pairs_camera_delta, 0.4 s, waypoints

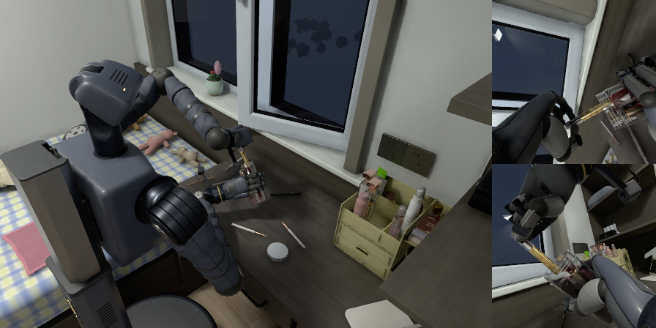R 39 54 1226, 73 -14 67, 61 -31 -73, 35, tips 15 22 125, 21 81 127, 4 63 125, -12 75 121, -27 82 109. L -25 -63 1230, -19 24 95, -86 42 -27, 2, tips 17 -34 106, 18 -57 108, 7 -45 62, -10 -43 56, -22 -42 51. Base. Camera 880, 0 -82 -57

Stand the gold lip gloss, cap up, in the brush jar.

R: position x=+0 y=+0 z=+0 rotation rx=-0.1 ry=+0.0 rz=+0.0 grip=-15 thumb thumb_x=-1 thumb_y=+32 thumb_z=-8 index index_x=+0 index_y=-10 index_z=+0 middle middle_x=+0 middle_y=-10 middle_z=-4 ring ring_x=+0 ring_y=+3 ring_z=+0 little little_x=+1 little_y=-9 little_z=+1 | L: position x=+15 y=+35 z=-2 rotation rx=+0.0 ry=+0.1 rz=+0.0 grip=-2 thumb thumb_x=+1 thumb_y=-6 thumb_z=-3 index index_x=+1 index_y=+7 index_z=-3 middle middle_x=+0 middle_y=+0 middle_z=+0 ring ring_x=+0 ring_y=+0 ring_z=+0 little little_x=+0 little_y=+0 little_z=+0 | base forward=+0 left=+0 turn_left=+0.0
